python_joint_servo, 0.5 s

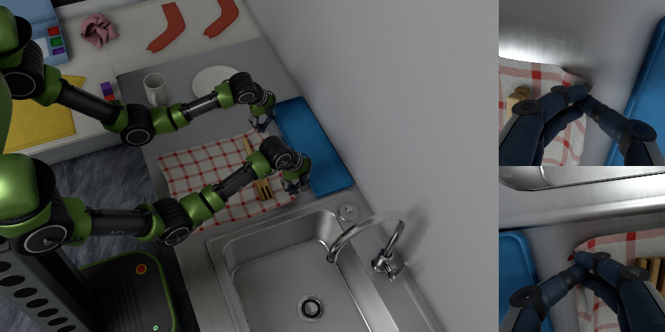R joints -13 36 70 -9 -66 -166, 729 -88 39, 0 0 -100, -100 0 0, 0, tips 0 -1 144, 12 1 146, -12 0 146. L joints -5 32 76 -8 -69 -168, 722 181 39, 0 0 -100, 99 12 0, 0, tips 0 5 146, 12 -4 147, -12 -4 147. Torso joints 659. Base. Camera 335 -793 1334, 18 53 -83, 94 -34 -1
right.servo_j([-0.229, 0.621, 1.222, -0.163, -1.158, -2.899])
right.gripper.move(0.000)
right.move_thumb(0.000, -0.001, 0.144)
right.move_index(0.012, 0.001, 0.146)
right.move_middle(-0.012, 0.000, 0.146)
left.servo_j([-0.087, 0.566, 1.319, -0.145, -1.198, -2.930])
left.gripper.move(0.000)
left.move_thumb(0.000, 0.005, 0.146)
left.move_index(0.012, -0.004, 0.147)
left.move_middle(-0.012, -0.004, 0.147)
torso.move(0.659)
base.move(0.000, 0.000, 0.000)

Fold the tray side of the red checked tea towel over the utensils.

right.servo_j([-0.240, 0.565, 1.394, -0.164, -1.273, -2.908])
right.move_thumb(0.000, 0.020, 0.130)
right.move_index(0.012, -0.017, 0.135)
right.move_middle(-0.012, -0.017, 0.136)
left.servo_j([-0.092, 0.520, 1.461, -0.143, -1.295, -2.939])
left.move_thumb(0.000, -0.021, 0.129)
left.move_index(0.012, 0.017, 0.136)
left.move_middle(-0.012, 0.017, 0.135)
